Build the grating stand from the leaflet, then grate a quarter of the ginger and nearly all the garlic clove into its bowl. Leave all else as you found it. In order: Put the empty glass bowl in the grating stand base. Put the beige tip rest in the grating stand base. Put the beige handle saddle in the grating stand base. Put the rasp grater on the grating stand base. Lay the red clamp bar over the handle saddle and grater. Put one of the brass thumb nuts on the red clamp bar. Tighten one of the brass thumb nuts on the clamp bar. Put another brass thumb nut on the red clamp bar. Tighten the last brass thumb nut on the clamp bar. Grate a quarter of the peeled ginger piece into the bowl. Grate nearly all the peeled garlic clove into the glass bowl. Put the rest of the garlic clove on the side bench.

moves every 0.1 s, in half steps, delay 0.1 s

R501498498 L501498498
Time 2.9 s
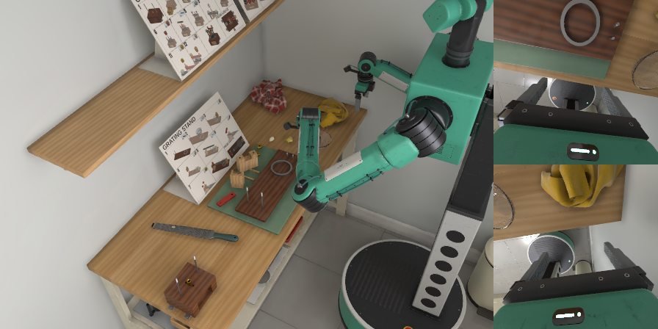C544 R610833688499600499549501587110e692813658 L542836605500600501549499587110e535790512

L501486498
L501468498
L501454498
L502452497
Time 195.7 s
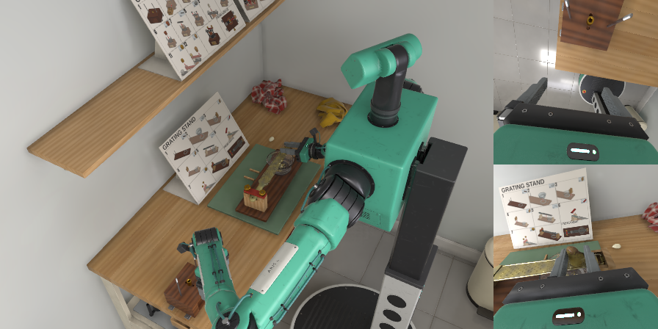C544 R516838625413522545546500589032e639779628 L454822451500600501550499586110e480739366

R470492441
R462498423
R465502426e465552472
R480510453
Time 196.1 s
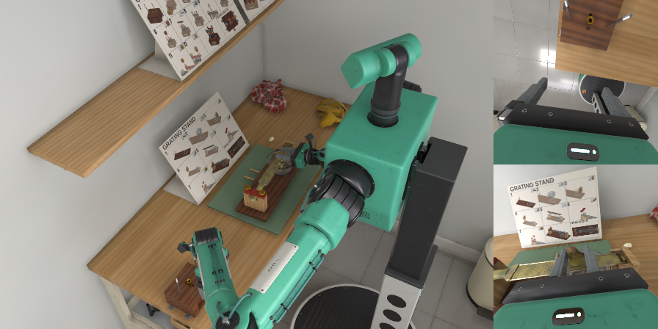C544 R510837613413522545546500589032e636785625 L454822451500600501550499586110e480739366

R495514484
R508510511
R513508523
R518508530
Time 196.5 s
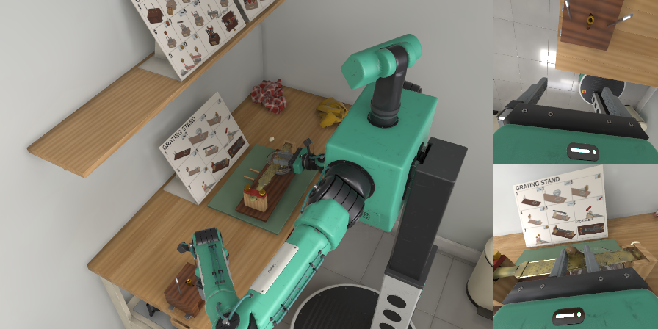C544 R508838610413521544545500589032e633789622 L454822451500600501550499586110e480739366

R520508531
R520508531
R520508531
R520508531
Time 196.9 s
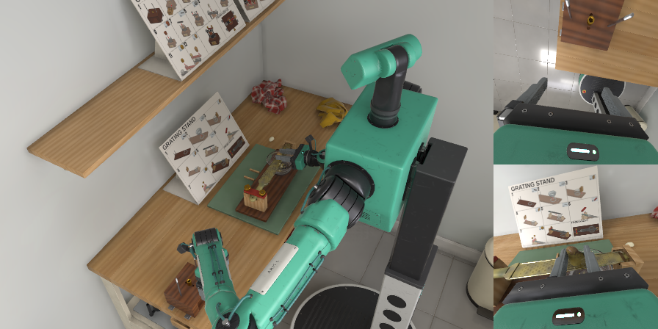C544 R511838615413521544545500589032e636786624 L454822451500600501550499586110e480739366

R520508531
R520508531
R520508531
R520508531e506478514
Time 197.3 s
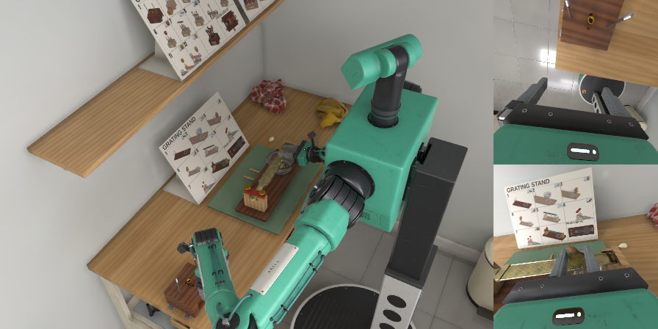C544 R514839621413522544546500589032e638783626 L454822451500600501550499586110e480739366

R516500529
R511500517
hold
hold
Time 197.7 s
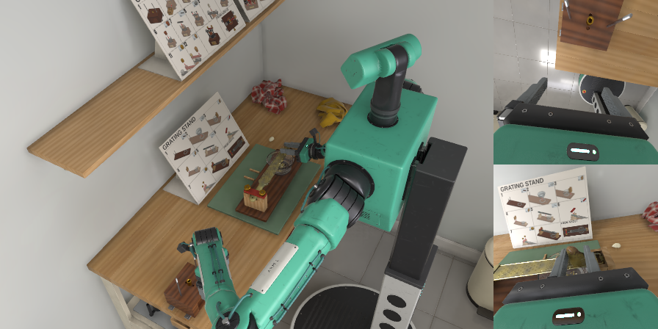C544 R516839625413522545546500589032e639779628 L454822451500600501550499586110e480739366

hold
hold
R504494500
R500488496
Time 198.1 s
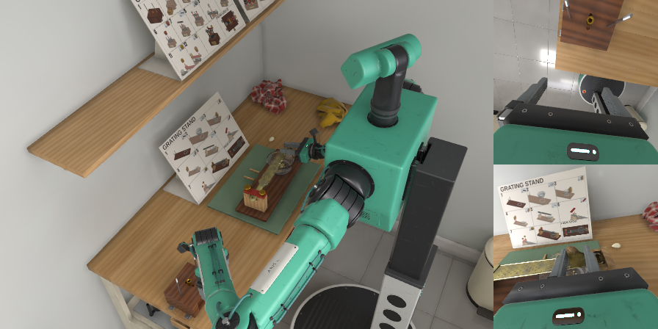C544 R516839625413522545546500589032e639779628 L454822451500600501550499586110e480739366

R486488467
R469494436
R461498420
R465500426e465550472
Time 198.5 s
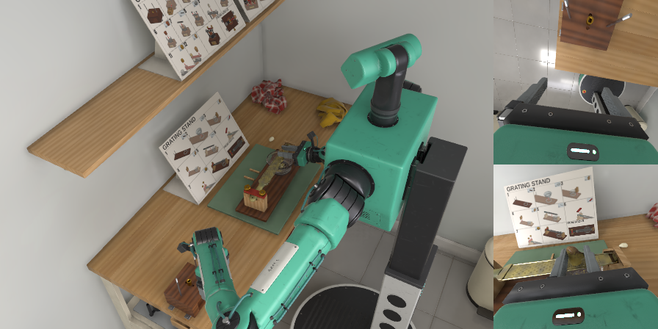C544 R512838617413522545546500589032e637783626 L454822451500600501550499586110e480739366

R479508455
R494514486
R508512511
R514506521
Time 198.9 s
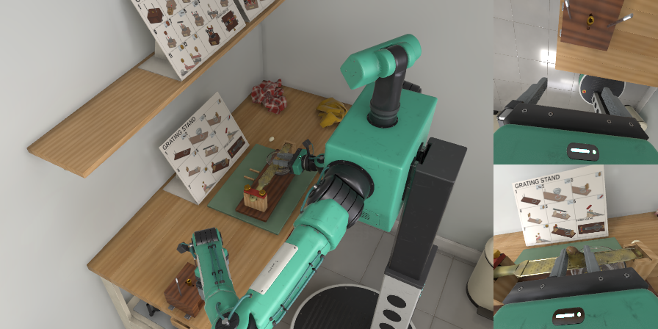C544 R507839609413521545546500589032e633790622 L454822451500600501550499586110e480739366

R516506529
R518506530
R518506530
R520506531
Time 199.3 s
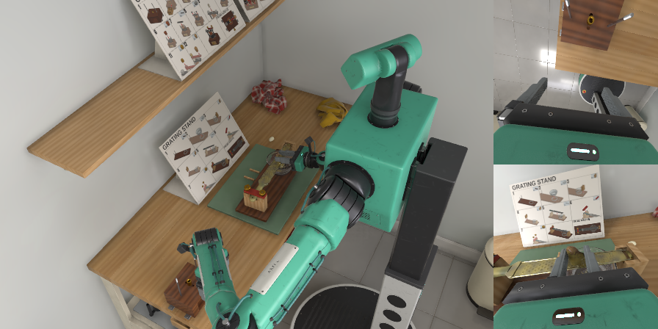C544 R510839614413521544545500589032e635787623 L454822451500600501550499586110e480739366

R520506531
R519506528
R518506530
R520506531
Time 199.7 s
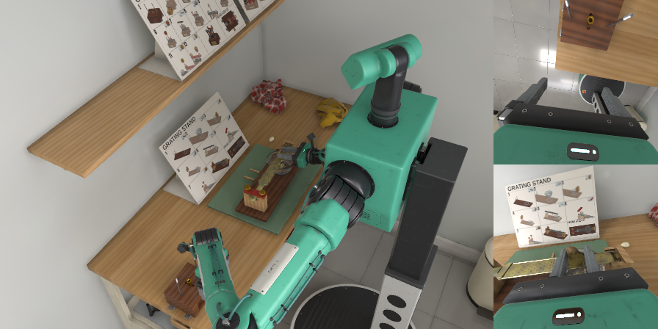C544 R513839619413521544545500589032e637784625 L454822451500600501550499586110e480739366

R520506531e506478514
R517504527
R512496520
R504488505
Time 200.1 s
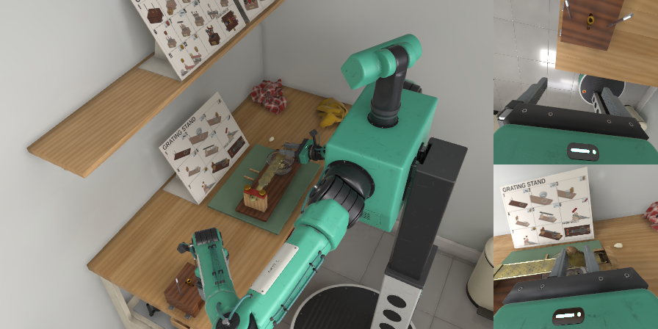C544 R515839624413521544545500589032e639780628 L454822451500600501550499586110e480739366

R488486471
R471492439
R462498423
R465502426e465550472
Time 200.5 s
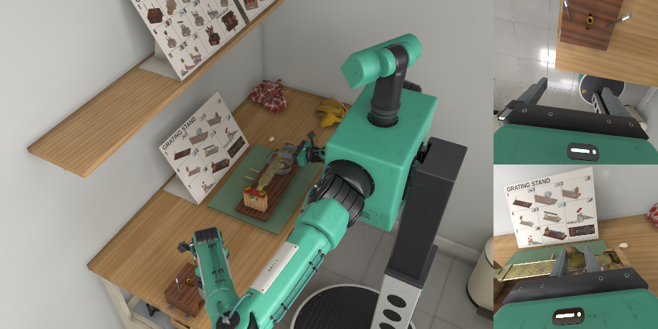C544 R512837617413522545546500589032e637783626 L454822452500600501550499586110e480739366

R479510455
R494514486
R508510511
R515506522
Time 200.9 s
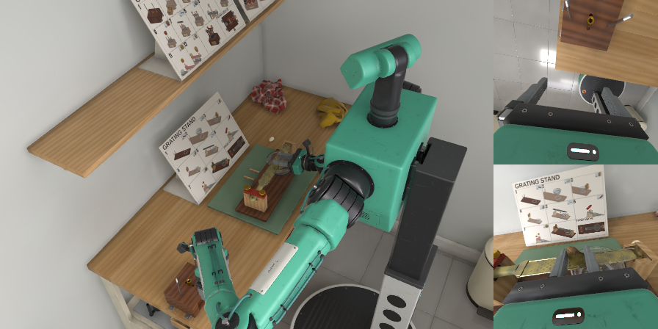C544 R507839609413522545546500589032e633790622 L454822451500600501550499586110e480739366

R518506530
R518506530
R518506530
R518506530
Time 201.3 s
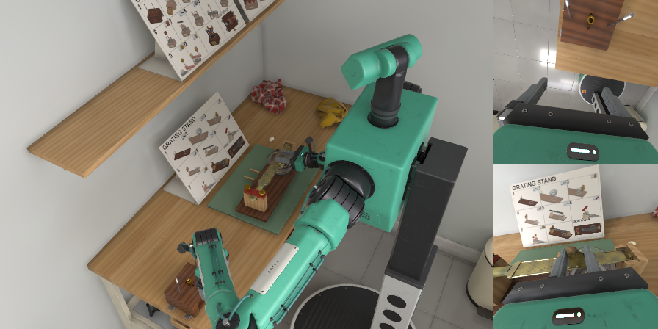C544 R510839613413521544545500589032e635787624 L454822451500600501550499586110e480739366

R518506530
R519506528
R520506531
R520506531
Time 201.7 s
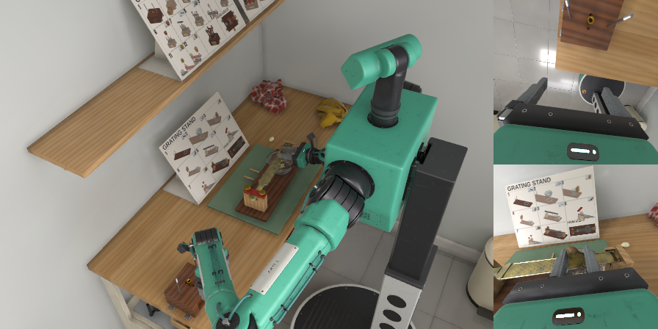C544 R513839619413521544545500589032e637784625 L454822451500600501550499586110e480739366

R518506530e505480512
R519504528e504480514
R514496521
R505490503
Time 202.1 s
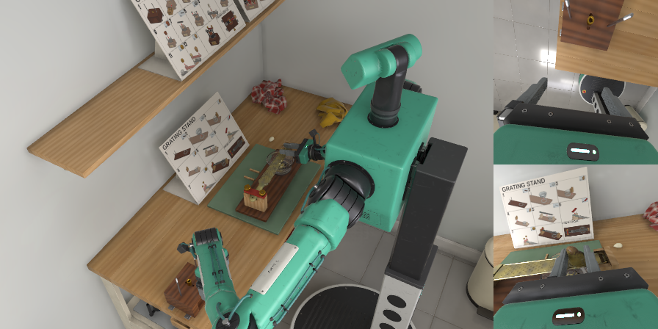C544 R515839624413522545546500589032e639780628 L454822451500600501550499586110e480739366

R488488471
R471492439
R462496423
R465502426e465548472
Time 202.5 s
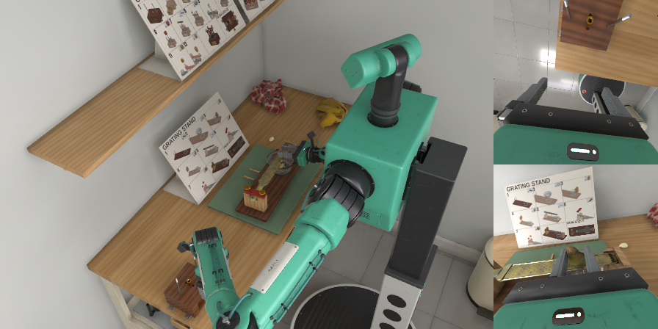C544 R512838617413522545546500589032e637783626 L454822452500600501550499586110e480739366

R479510455
R494514486
R508510511
R514506521
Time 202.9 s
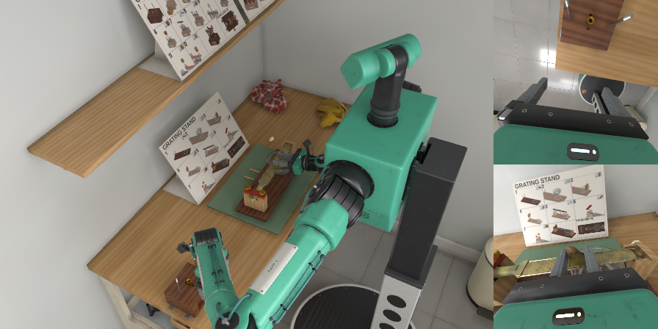C544 R507839609413521545546500589032e633790622 L454822451500600501550499586110e480739366

R518506530
R517506532
R518506530
R520506531
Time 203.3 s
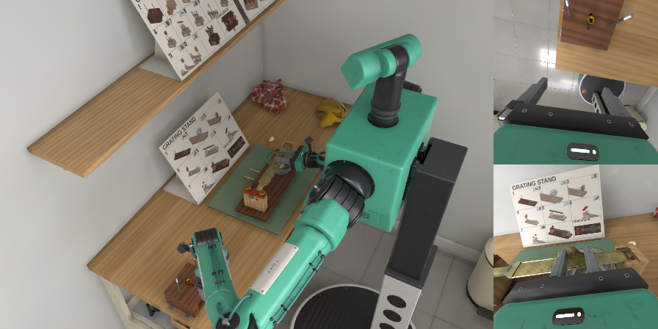C544 R509839613413521544545500589032e635787624 L454822451500600501550499586110e480739366

R520506531
R519506528
R519506528
R520506531
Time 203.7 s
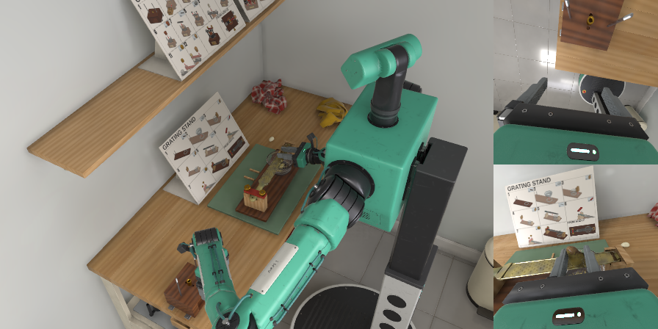C544 R513839619413521544545500589032e637784625 L454822451500600501550499586110e480739366

R520506531
R518506530e505480512
R512506520
hold
